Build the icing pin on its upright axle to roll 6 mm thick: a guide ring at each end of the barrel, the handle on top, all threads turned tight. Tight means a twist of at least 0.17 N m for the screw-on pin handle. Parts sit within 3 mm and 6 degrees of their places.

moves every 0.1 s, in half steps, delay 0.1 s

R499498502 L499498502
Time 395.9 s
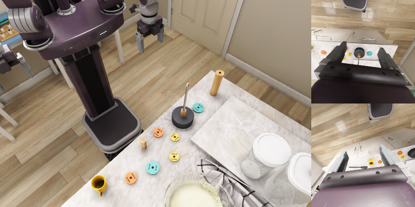C555 R375646378500600500579500562094e372548433 L492662439500600500579500562094e463555478

B504502502
B513507508
B524513515
B535519522
B544524528
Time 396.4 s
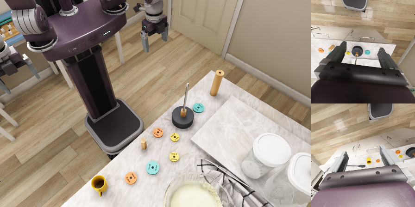C555 R388646373501600500576499565094e384548427 L503662439500600500576500565094e474555476

B550527532
B552528533
B552529533
B548527531
B543523527
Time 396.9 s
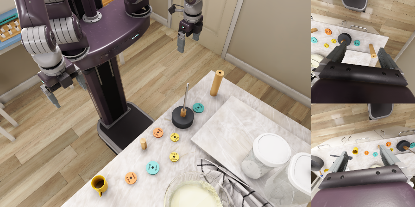C555 R430646361500600500568500573094e414548416 L536663440500600500568500573094e498555474

B534518522
B523513515
B511506507
hold
hold
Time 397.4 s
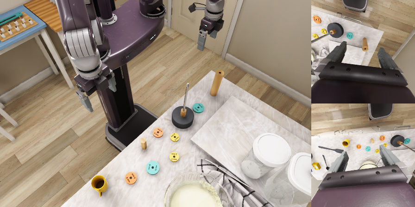C555 R452646358500600500564500577094e436548411 L553663443499600500563500577094e515554475

hold
hold
hold
hold
L501500503
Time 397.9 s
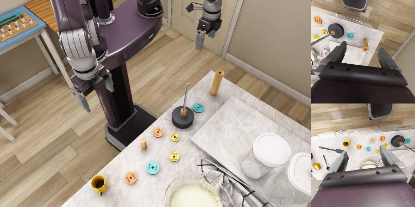C555 R451646358500600500564500577094e436548411 L552662442500600500564500577094e515555475

hold
hold
L492506490498504496476
L488518477496510495500
L479534457491518492500
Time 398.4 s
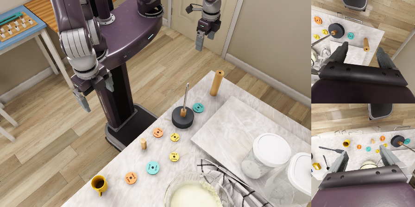C555 R450646358501600500564500577094e436548411 L551664440502600499566500575070e515555473

L468548441488524488500
L456554434485528486500
L448554431482530487500
L442554434481530489500
L440554436478530489500
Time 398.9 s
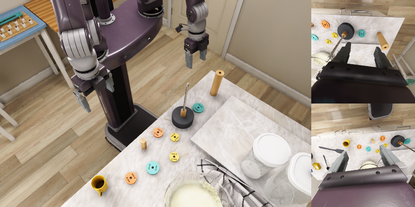C555 R451646358500600500564500577094e436548411 L539679422511598484583500555070e514562461

L435556437478530489500
L428554440477528491500
L419552441477528491500
L415552447478530494500
L417552452477530495500
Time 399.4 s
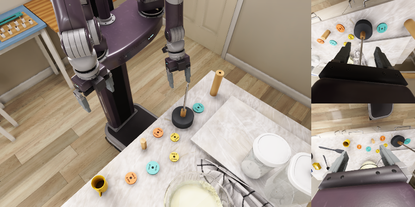C555 R451646358500600500564500577094e436548411 L519695406512592463595500531070e507574445

L417554455476530497500
L428560457476526497500
L443566456476520497500
L462572451476514497500
L477580449478510498500
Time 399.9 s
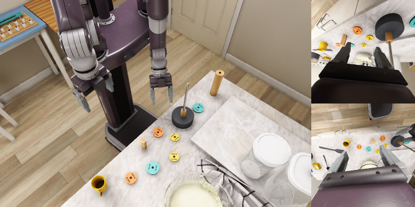C555 R450646358501600500564500577094e436548411 L503711394506583444599500511070e499591433

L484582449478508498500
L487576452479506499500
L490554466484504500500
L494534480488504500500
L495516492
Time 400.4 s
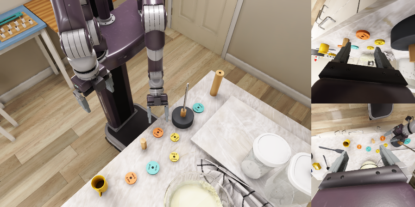C555 R451646357501600500564500577094e436548411 L499730382504572431600500505070e497618425

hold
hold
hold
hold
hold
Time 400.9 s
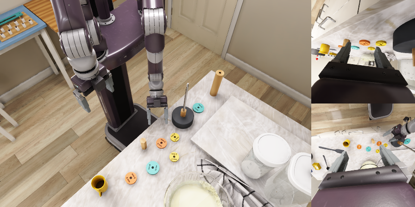C555 R450646358501600500564500577094e436548411 L498732381503571430600500505070e497621424

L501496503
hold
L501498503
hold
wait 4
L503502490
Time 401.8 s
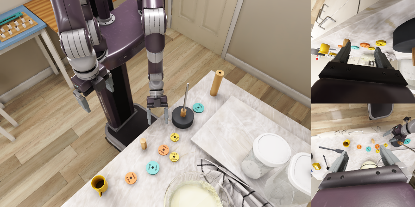C555 R450646358501600500564500577094e436548411 L499731381503571430600500505070e497621424

L508504475498498499500
L515508453498496499500
L520512432500496500500
L523514420500496500500
L520516416
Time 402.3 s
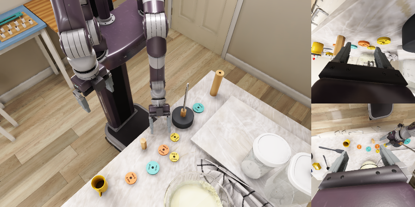C555 R450646358501600500564500577094e436548411 L503735365505571429600500508070e499626422

L514516427500498500500
L509518438
L504520458
L501520479
L500516493
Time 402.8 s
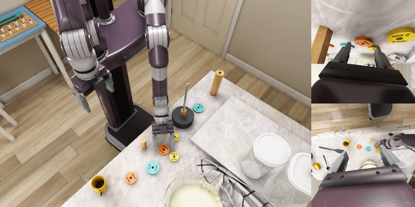C555 R451646357501600500564500577094e436548411 L505741350506571430600500508070e499636420

L498510499
L499504502
hold
hold
L501498503500500500460
L501498503500500500460
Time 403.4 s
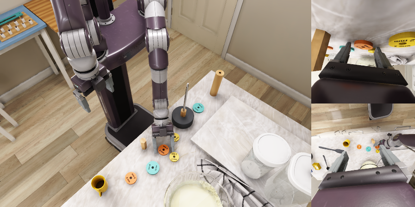C555 R451646358501600500564500577094e436548411 L505743350506571430600500508070e499638420

L499498502500500500460
L499498502500500500490
L499492502500500500490
L501480503500500500490
L501466510
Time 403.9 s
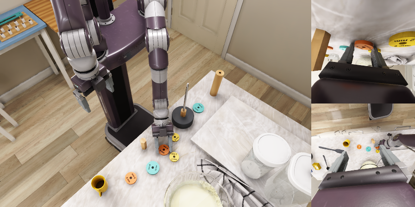C555 R451646358501600500564500577094e436548411 L505742350506571430600500508050e499638420

L500452523
L498448546
L497456571
L493466589
L486476597
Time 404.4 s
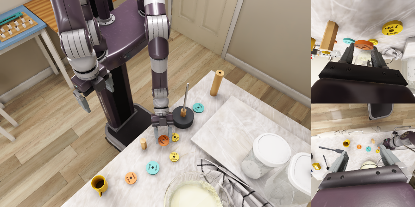C555 R451646358501600500564500577094e436548411 L505730361506571430600500508050e499620422

L483484597
L483488597500502500500
L493494596
R501498503 L508506591499496502500
L516512578499492502500
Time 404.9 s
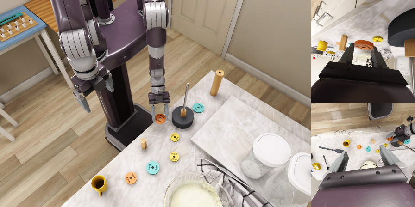C555 R450646358501600500564500577094e436548411 L502727388506571430600500508050e499617427

L517512553498494499500
L511508528
L504504512500498500500
hold
hold
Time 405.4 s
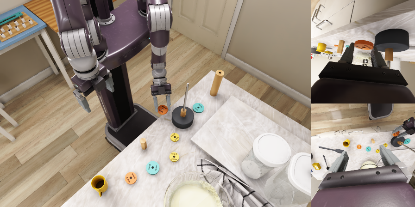C555 R451646357501600500564500577094e436548411 L505729397509571430599500512050e501619428

hold
hold
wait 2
L503484499
L507468497500498500500
L510444495
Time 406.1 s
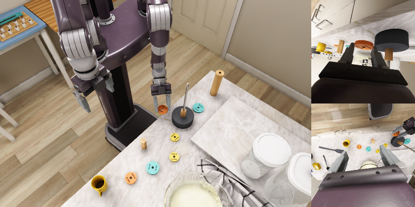C555 R451646357501600500564500577094e436548411 L505727397509571430599500513050e502616428

L513420489500496500500
L516408489500496500500
L517402487500496500500
L517400487500496500500
L517400487498496499500
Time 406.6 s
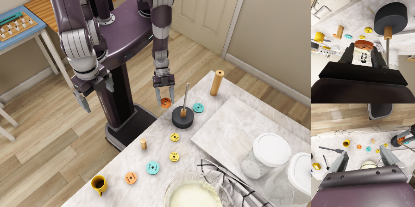C555 R451646358501600500564500577094e436548411 L509704393511571430599500516050e503590436

L517402487498496499500
L520402486500496500500
L523402488500494500500
L528406492500492500500
L540424499500490500500
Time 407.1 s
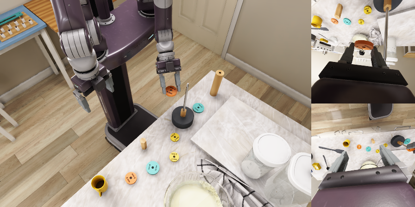C555 R451646358501600500564500577094e436548411 L515677389514571431598500521050e502568453

L552444506501486498500
L556466513501484498500
L553484516500486500500
L541494513498488499500
L527498509498492499500
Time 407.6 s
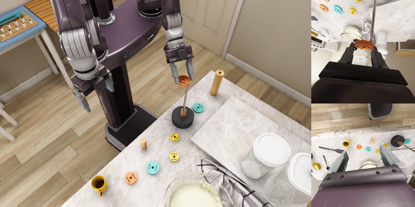C555 R451646358501600500564500577094e436548411 L528666391522571433595500532050e505563460

L513498506500496500500
hold
hold
hold
hold
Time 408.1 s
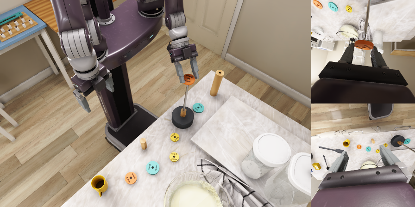C555 R451646358501600500564500577094e436548411 L531666392524571434594500535050e506563460

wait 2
L500508500
L499516497
L498514499
L499510502
L499510502
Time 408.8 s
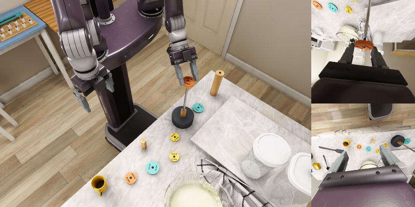C555 R451646358501600500564500577094e436548411 L531670391524571434594500535050e507565457

L500512504
L500508504
hold
hold
L499502502
L499510502
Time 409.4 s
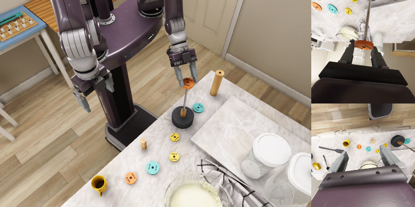C555 R451646358501600500564500577094e436548411 L531672391524571434594500535050e507567455

L501524503
L501538503
L501558503
L499572502
L499580502
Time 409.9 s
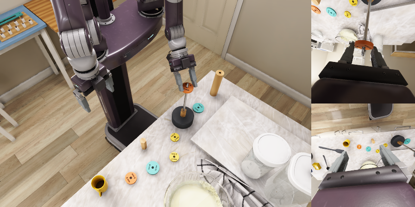C555 R451646358501600500564500577094e436548411 L531683391524571434594500535050e510577446

L501586503e520578444
L500588504e520582444
Re500500500 L500586504e515584455
L500584504
L500576504
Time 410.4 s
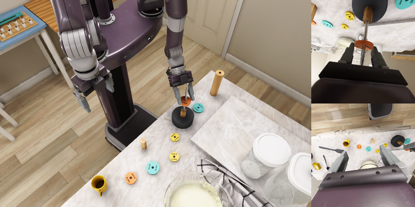C555 R451646357501600500564500577094e436548411 L531707391524571434594500535050e515599433

L498560503
L498542503
L500526504
L500512504
hold
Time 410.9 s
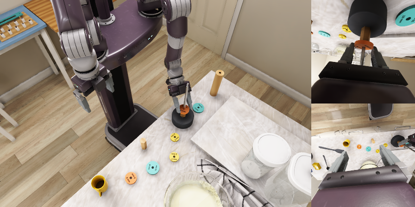C555 R451646357501600500564500577094e436548411 L531720391524571434594500535050e516610430

L499500502
hold
hold
L500498504500500500519
hold
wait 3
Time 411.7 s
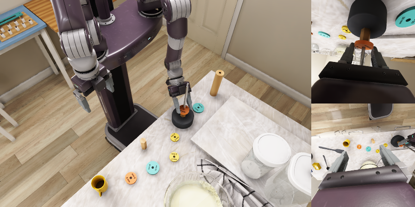C555 R451646358501600500564500577094e436548411 L531721391524571434594500535062e516610430

hold
hold
hold
L496494514
L490490529
L485486552498498499500
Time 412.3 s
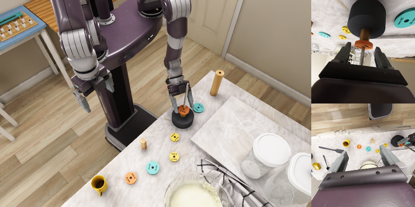C555 R451646357501600500564500577094e436548411 L530720394524571434594500535069e516609431

L486486573498496499500
L503494584498490499500
L524504584496484500500
L542514581496478500500
L557522576497472498500
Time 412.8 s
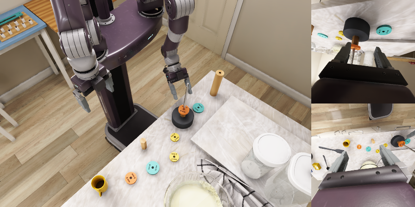C555 R450646358501600500564500577094e436548411 L533720416532569436589501546069e523613437

L568526569496468495500
L574528563496468495500
L578530561498468496500
L578532561498466496500
L572530560498468496500
